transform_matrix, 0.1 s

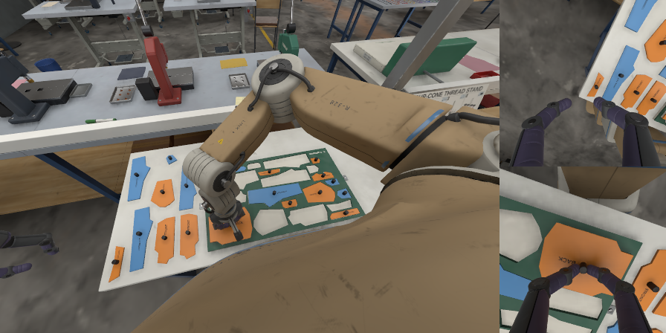R 244 -46 38, -1 0 -100, 1 100 0, 7, tips 0 -12 145, 0 12 146. L 330 365 183, 0 0 -100, 19 -98 0, 33, tips 0 25 146, 0 -25 147. Base. Head -28 56. Camera 80 -31 601, 49 -26 -83, -47 -88 0
right matrix: -1.000 0.011 -0.006 0.244 0.011 1.000 0.002 -0.046 0.006 0.002 -1.000 0.038; gripper: 0.007; thumb: 0.000 -0.012 0.145; index: 0.000 0.012 0.146
left matrix: 0.982 0.189 0.002 0.330 0.189 -0.982 -0.001 0.365 0.002 0.001 -1.000 0.183; gripper: 0.033; thumb: 0.000 0.025 0.146; index: 0.000 -0.025 0.147
base: 0.000 0.000 0.000
head: -0.487 0.978

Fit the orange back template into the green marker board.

right matrix: -1.000 0.003 -0.007 0.245 0.003 1.000 0.002 -0.048 0.007 0.002 -1.000 0.035; gripper: 0.000; thumb: 0.000 -0.002 0.141; index: 0.000 -0.002 0.139
